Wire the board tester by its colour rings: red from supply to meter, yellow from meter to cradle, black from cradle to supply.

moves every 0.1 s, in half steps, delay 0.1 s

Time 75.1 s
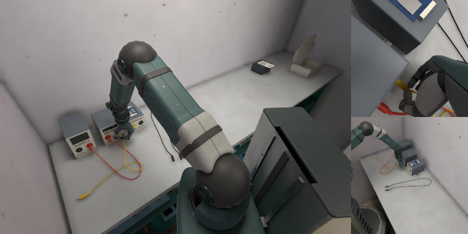C541 R432676409448580471567560545000t517536606i519557608m507543574e483550364

Rt500502500i500495500
Rt500501499i500497498
Rt501507495i501492494m500500497
Rt502513491i503488490
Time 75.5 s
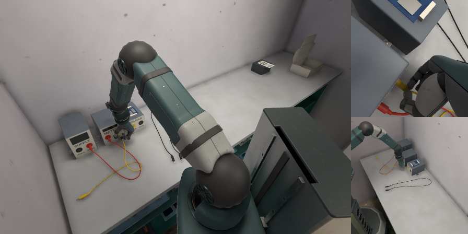C541 R432676409448580471567560545000t517536606i519554608m507543574e483550364

Rt502512493i502488493m500500497
Rt502513493i503487492m500500497
R499502506t502515492i503485491m500500497
R496502512t502518489i503483488m500500497
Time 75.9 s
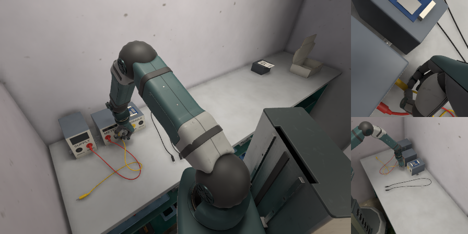C541 R432676409448580471567560545000t517537605i519553607m507543570e483550364

R494500515t503520487i504481486m500500497
R491500518t504521486i505480485m500500497
R489500521m500500497
R487498525t504521486m500500497
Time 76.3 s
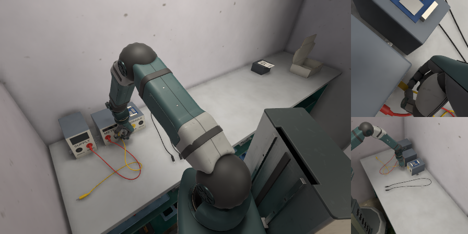C541 R432677410448580470567560544000t517538606i519553608m507544566e482551364

R483498527
R482498534t504521485i505479483m500501498
hold
hold
